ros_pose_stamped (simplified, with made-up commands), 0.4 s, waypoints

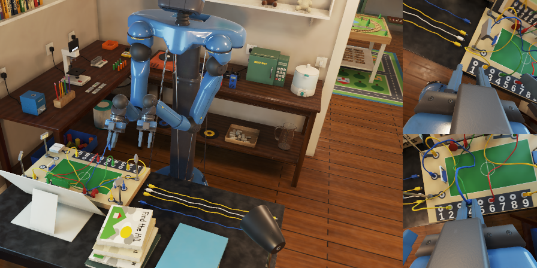R 506 -190 156, 53 0 -85, 0 -100 0, 12. L 458 -29 169, 56 11 -82, 25 -97 5, 35. Base. Camera 1936 619 1306, -81 -20 -55, -28 96 8
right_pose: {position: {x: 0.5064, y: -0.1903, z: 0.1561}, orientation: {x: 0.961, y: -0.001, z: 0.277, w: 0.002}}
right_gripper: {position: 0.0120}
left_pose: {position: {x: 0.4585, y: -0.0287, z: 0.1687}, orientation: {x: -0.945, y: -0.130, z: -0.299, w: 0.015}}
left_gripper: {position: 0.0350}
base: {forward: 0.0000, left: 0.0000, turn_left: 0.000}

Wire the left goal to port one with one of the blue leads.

right_pose: {position: {x: 0.4963, y: -0.0755, z: 0.1264}, orientation: {x: 0.962, y: 0.001, z: 0.273, w: -0.004}}
right_gripper: {position: 0.0000}
left_pose: {position: {x: 0.4477, y: 0.0987, z: 0.1727}, orientation: {x: -0.959, y: -0.035, z: -0.281, w: 0.010}}
base: {forward: 0.0000, left: 0.0002, turn_left: 0.000}
